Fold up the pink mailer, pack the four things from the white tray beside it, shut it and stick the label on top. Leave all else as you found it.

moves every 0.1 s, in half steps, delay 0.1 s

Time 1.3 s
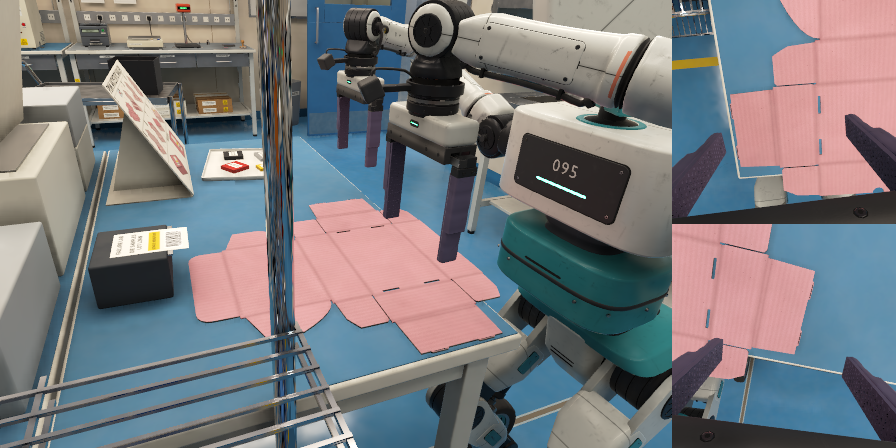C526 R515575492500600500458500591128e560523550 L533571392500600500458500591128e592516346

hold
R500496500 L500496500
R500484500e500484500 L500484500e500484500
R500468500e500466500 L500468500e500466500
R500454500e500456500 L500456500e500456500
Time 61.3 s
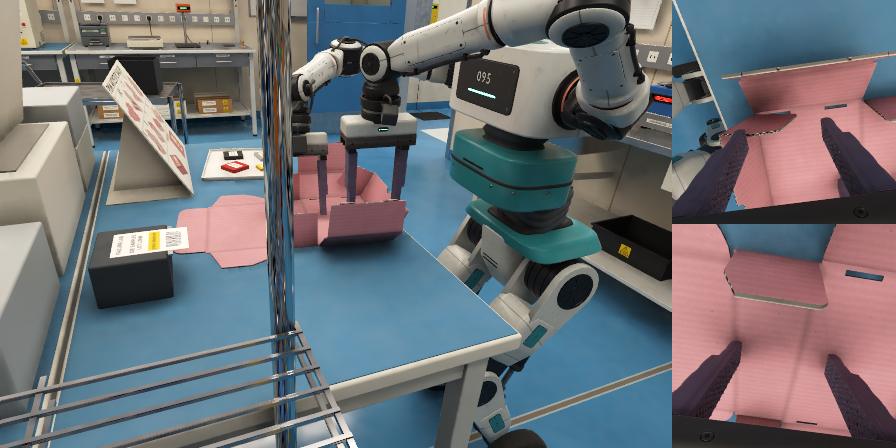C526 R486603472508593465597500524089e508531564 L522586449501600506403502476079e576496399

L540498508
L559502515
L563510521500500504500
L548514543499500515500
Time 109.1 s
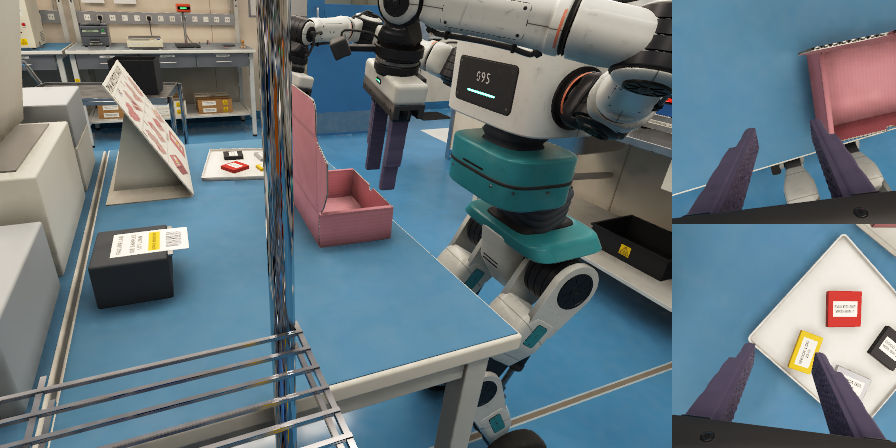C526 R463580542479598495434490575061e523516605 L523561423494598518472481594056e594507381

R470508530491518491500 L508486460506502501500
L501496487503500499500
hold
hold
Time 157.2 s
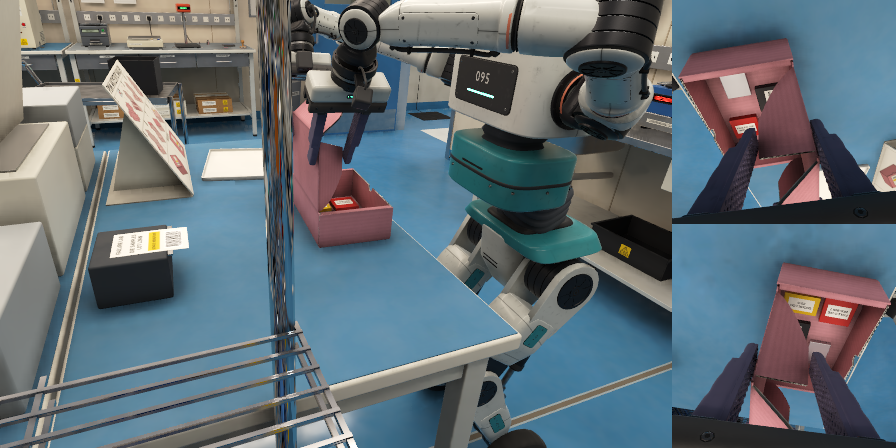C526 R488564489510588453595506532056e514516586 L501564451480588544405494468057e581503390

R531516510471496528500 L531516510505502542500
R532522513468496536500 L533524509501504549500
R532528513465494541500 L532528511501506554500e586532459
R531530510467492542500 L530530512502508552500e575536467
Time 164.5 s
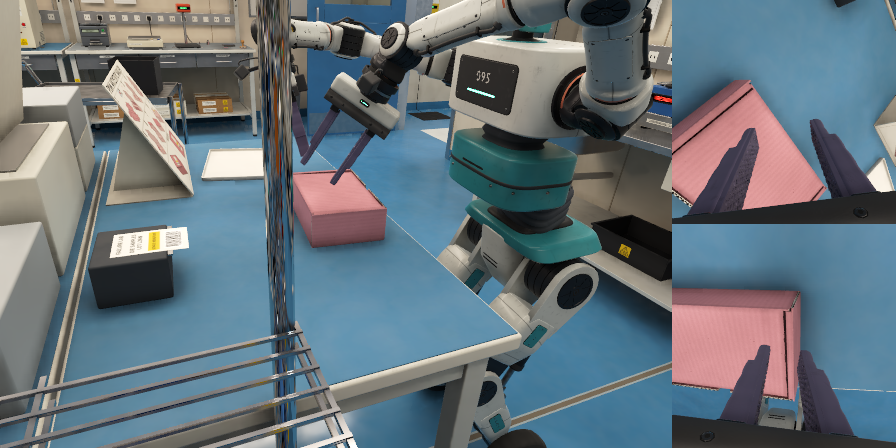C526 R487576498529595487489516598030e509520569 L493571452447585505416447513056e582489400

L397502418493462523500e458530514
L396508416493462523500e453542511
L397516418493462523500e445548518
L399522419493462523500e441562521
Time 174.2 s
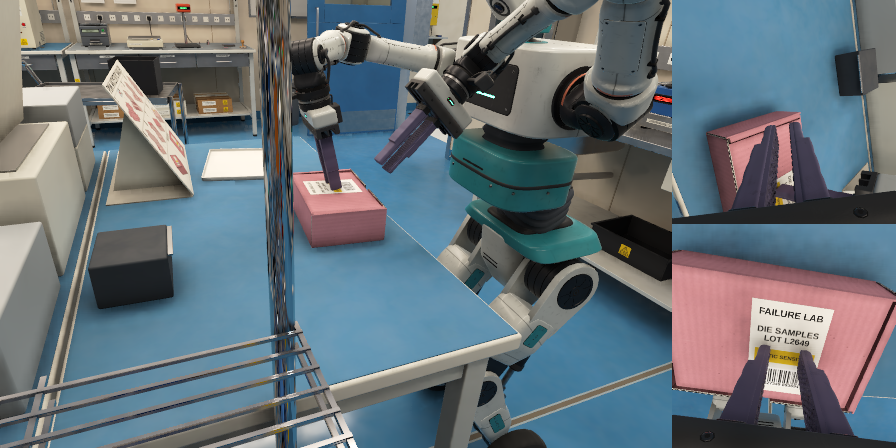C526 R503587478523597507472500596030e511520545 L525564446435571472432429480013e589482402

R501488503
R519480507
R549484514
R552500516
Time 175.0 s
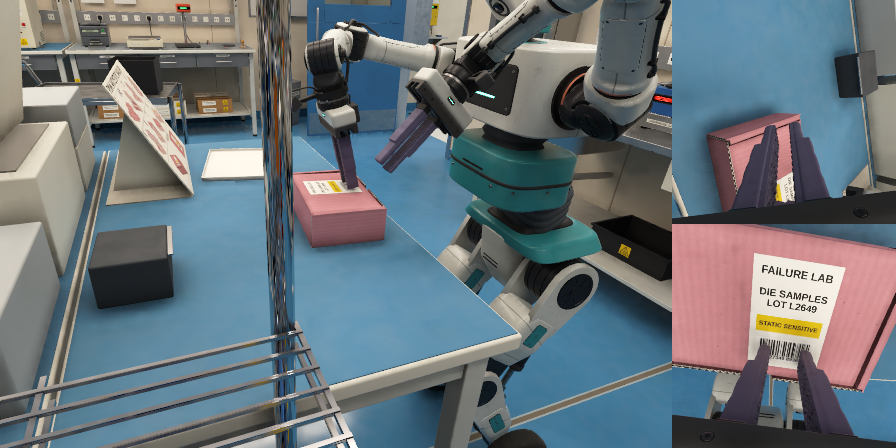C526 R512587481523597507472500596030e510520550 L525564446435570472432429480013e589482402

R500482500e504484497
R500474500
R500484500
hold
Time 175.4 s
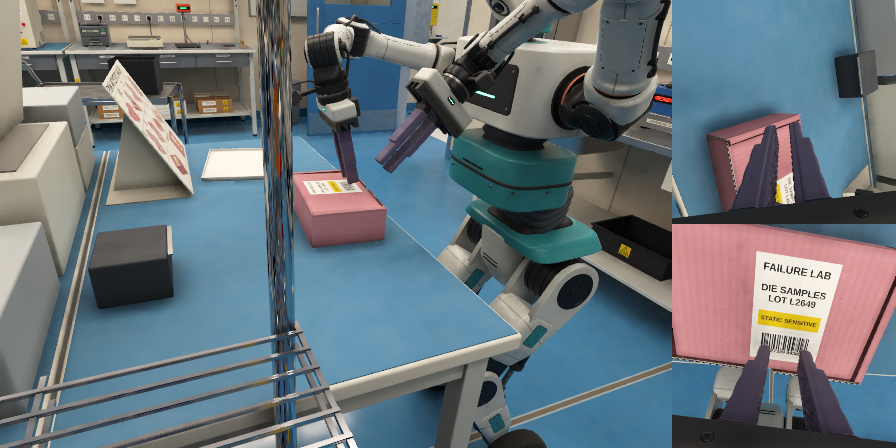C526 R513584481523597507471500596030e510517550 L525564446435570471432429480013e589482402

hold
hold
R492464521500500500530 L500500500500500500540
R483430545 L500500500500500500540
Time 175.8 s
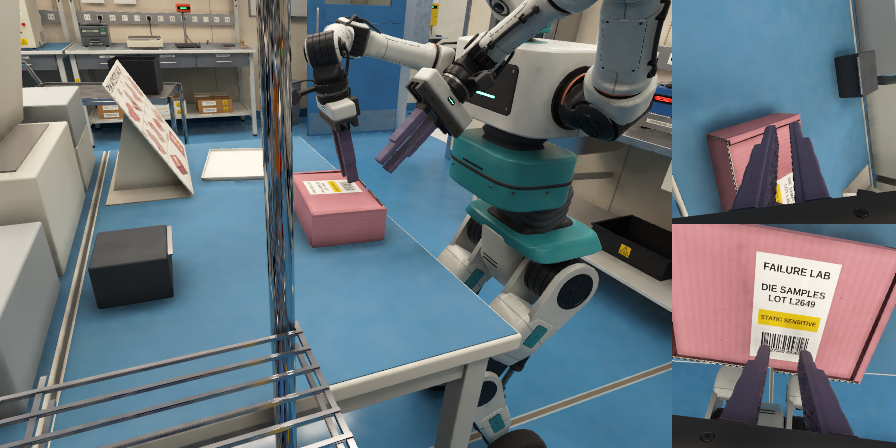C526 R512583481523597507471500596030e510517550 L525564446435570472432429480013e589482402

R474430570 L500500500500500500540
R468450587 L500500500500500500540
R465456594 L500500500500500500540
R467458593e510484573 L500500500500500500523
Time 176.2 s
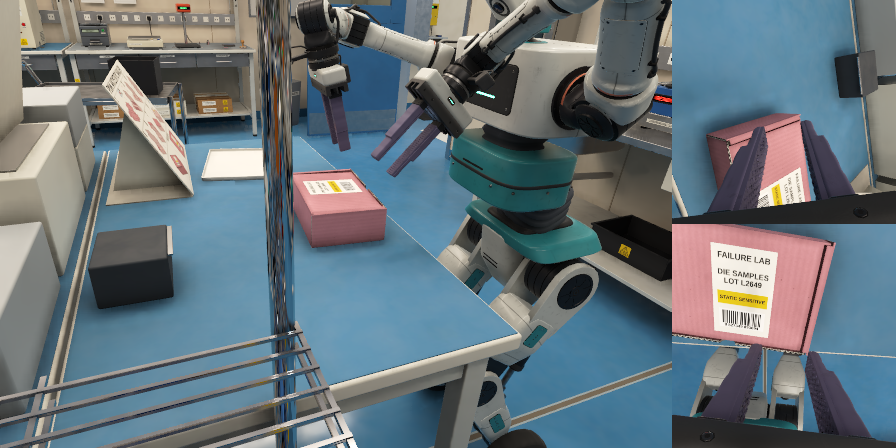C526 R506569497523597506472500596057e511512563 L525564446435571472432429480048e589482401

R474466578e514478560 L500500500
R478474560e516474541
R486484533e510482520
Re503492504
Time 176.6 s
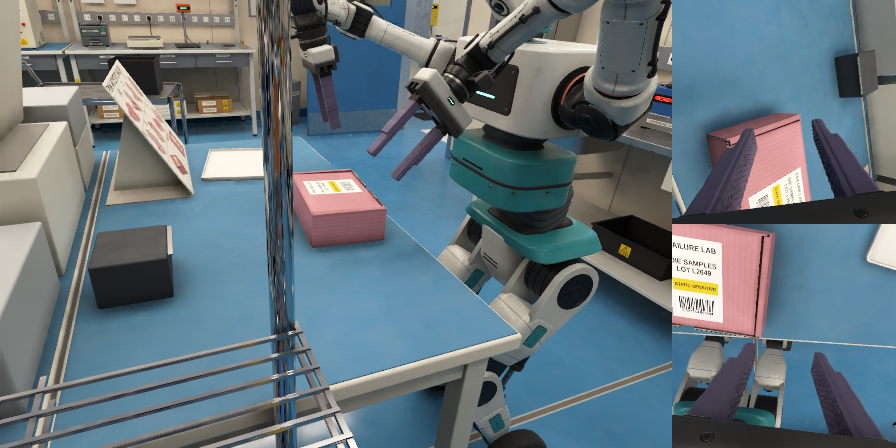C526 R501562513523597506472501596060e514508577 L525564446435571472432429480060e589482401

hold
hold
hold
hold
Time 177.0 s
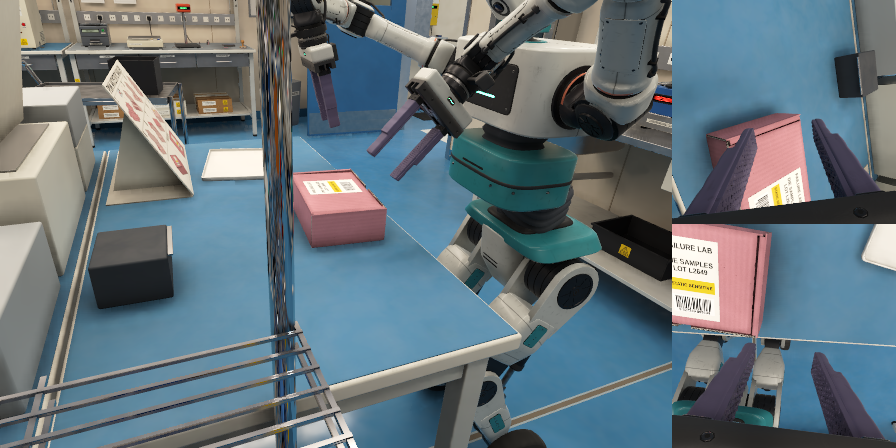C526 R501561513523597507471500596060e514507577 L525564446435570472432429480060e589482401

hold
hold
hold
hold
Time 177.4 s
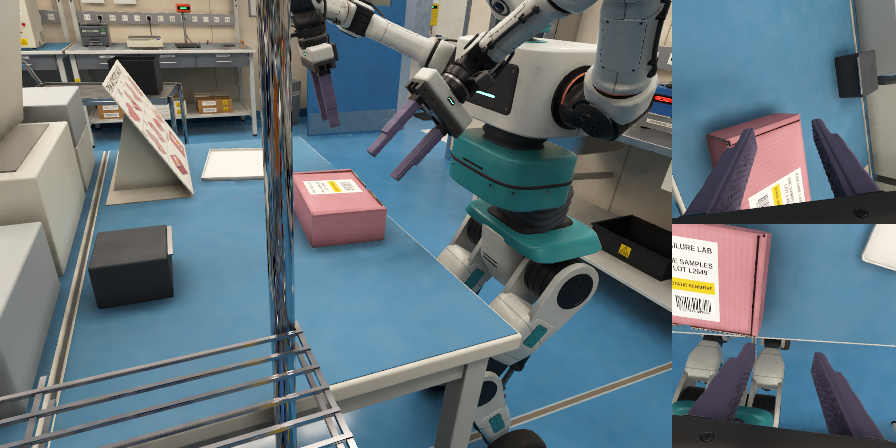C526 R501561513523597507472500596060e514507577 L525564446435571472432429480060e589482401

hold
hold
hold
hold
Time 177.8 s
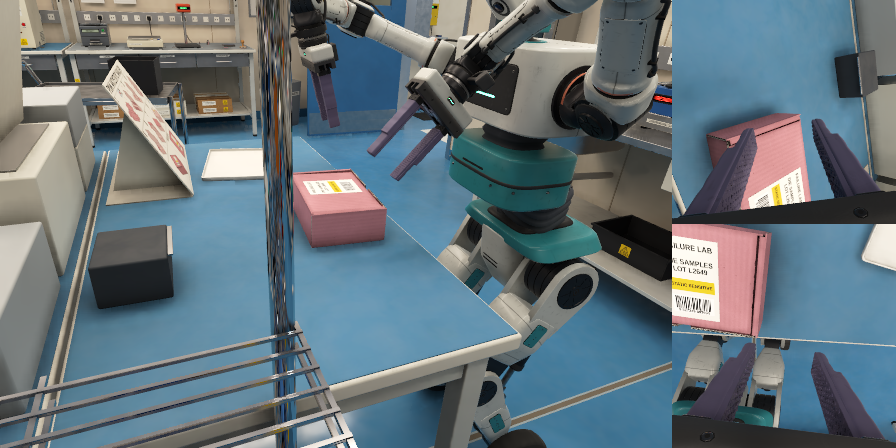C526 R501561513523597507472500596060e514507577 L525564446435570472432429480060e589482402

done
